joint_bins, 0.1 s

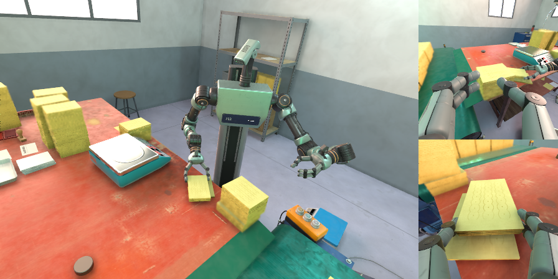R joints -33 17 140 11 -45 95, 438 -230 809, 86 15 -49, 17 -98 -1, 98, tips 0 -57 147, 12 58 148, -12 58 148. L joints 36 30 90 97 -85 40, 600 196 1041, 30 -92 -25, -95 -31 0, 30, tips 0 24 146, 12 -23 147, -12 -23 147. Torso joints 592. Camera 1373 -211 1591, -87 2 -50, -2 100 9

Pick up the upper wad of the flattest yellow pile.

130 130 129 128 126 130 167 128 128 128 128 128 128 128 128 128 128 128 128 128 128 128 62 128 128 128 128 128 128 128 128 128 128
